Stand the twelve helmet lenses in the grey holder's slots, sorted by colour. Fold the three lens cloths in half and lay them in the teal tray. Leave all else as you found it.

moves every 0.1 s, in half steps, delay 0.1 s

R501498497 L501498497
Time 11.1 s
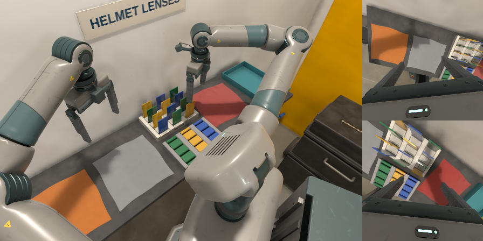C548 R518661437500600500547500588128e603599434 L434636370500600500547500588128e406602297

B497502496
B488508485
B476516469
B464524455
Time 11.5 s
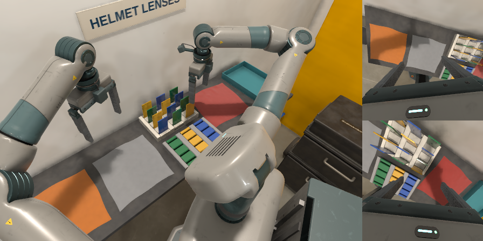C548 R526662434501600499551500586128e611599426 L440637370501600500551500586128e409602297

L508492488 B455530444
B449535436
B447537431
B448537431
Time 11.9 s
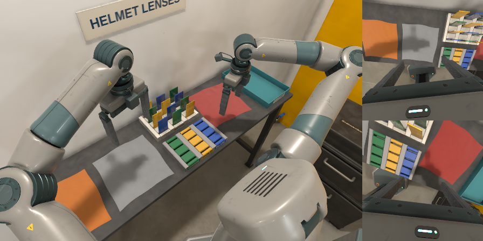C548 R563661411500600500565500576128e645599389 L467636363500600500565500576128e423602297

B451535436
B457530444
B466523456
B477515470
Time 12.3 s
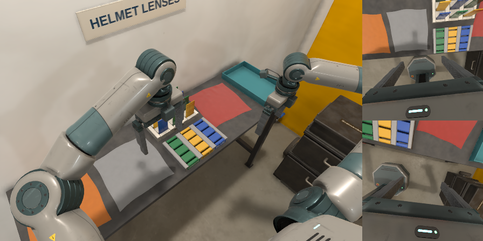C548 R591660385500600500577500564128e668600351 L489636353500600500576500564128e435602296

B489507486
hold
hold
hold
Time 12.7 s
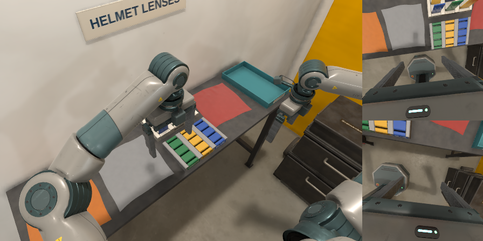C548 R595661382500600500578500562128e672600345 L491637353500600500578500563128e437602296

hold
hold
hold
hold
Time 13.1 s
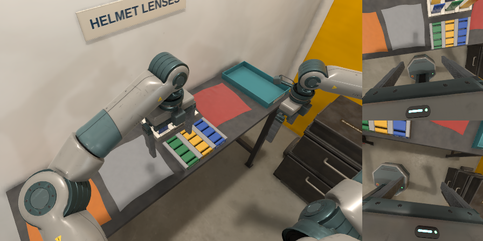C548 R595661381500600500578500562128e672599345 L492636352500600500578500562128e437602296

hold
hold
hold
hold
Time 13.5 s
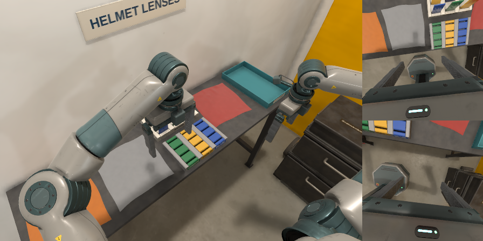C548 R595661382500600500578500562128e672600345 L492636352500600500578500563128e437602296

hold
R499500498
R500500500501502502500
R501502502
R501504502500504504500
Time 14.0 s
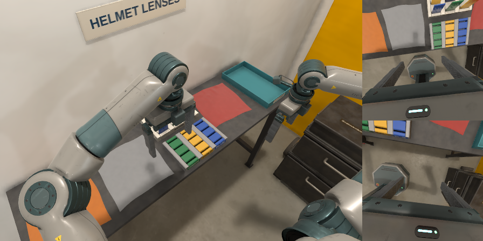C548 R595661382499600500579501562128e672600345 L492636352500600500578500563128e437602296

R502506504501504506500e508526503
R500508504501506506500
R499508507501506508500e511538506
R497510508501508508500e511538506
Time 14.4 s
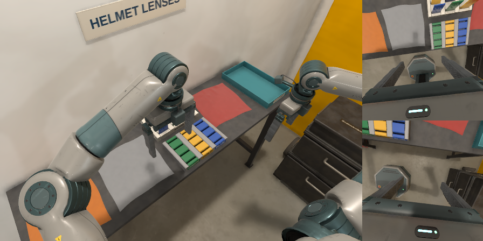C548 R595663383496600500580503560128e674604345 L492636352500600500578500563128e437602296

R495512509502508510500e510546509
R494514511502508510500e510548509
R490516513500506511500e506554515
R486518513500506511500e504552515
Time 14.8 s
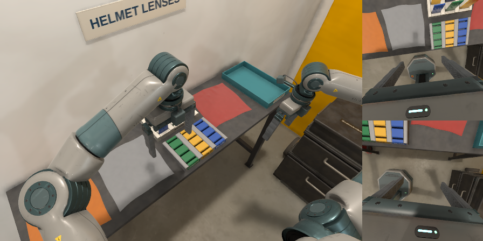C548 R594665385490599501582508556128e676612346 L492636352500600500578500563128e437602296

R482518514500506511500e502554519
R478518514502506510500e499558522
R472518516500506511500e496558526
R466518517501504513500e487560531
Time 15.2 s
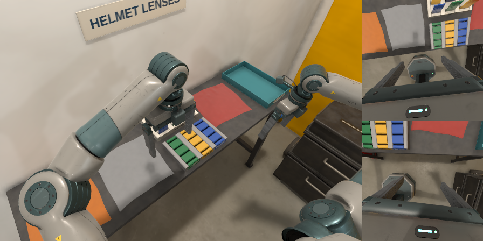C548 R591669388483599502584513553128e676620349 L492636352500600500578500563128e437602296

R460516519501504513500e486556532
R455514517502502510500e481552536
R451512517502502510500e474548541
R444510515501500508500e469546544
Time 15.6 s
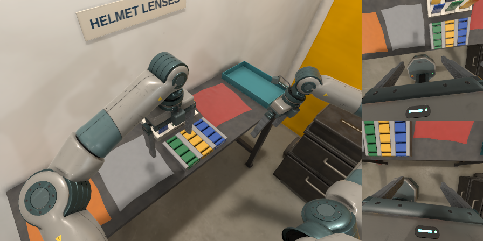C548 R584672392477597502583519552128e673629355 L492636352500600500578500563128e437602296

R440508517502500510500
R435504517503498507500
R435500515503496507500e456528549 Le503504503
R431496512504496505500e450522552
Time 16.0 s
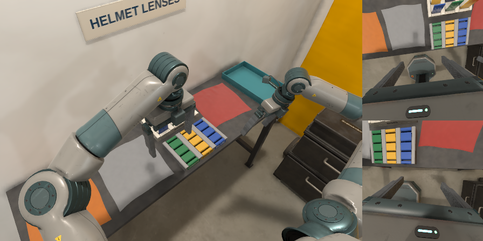C548 R574673395472596503582522553128e666636362 L492636352500600500578500563128e437602296

R427490512506496504500e448508551 Le503502503
R422486511508494503500e440502552
R429482511507494501500e442494549 Le503498501
R433480511509494501500e443488544
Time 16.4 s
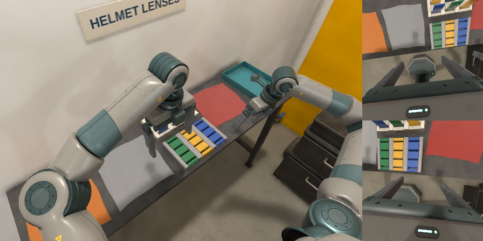C548 R562672397471596505580522556128e658637371 L492636352500600500578500563128e437602296

R435478510511494500500e444480541 Le503498501
R438474507510494498500e445476539
R442472507512496497500e450472535
R446470506512496497500e448466531
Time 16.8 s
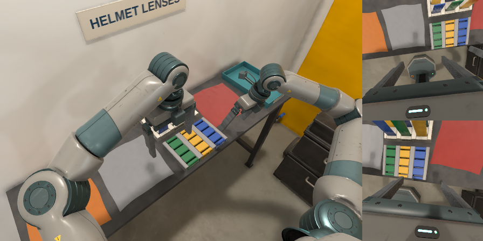C548 R551668399472595509579518559128e648633377 L492636352500600500578500563128e437601295

R450470506514498496500e455464526
R455470506513498495500e454462524
R461468506513498495500e458462520
R466468506511498495500e461462516
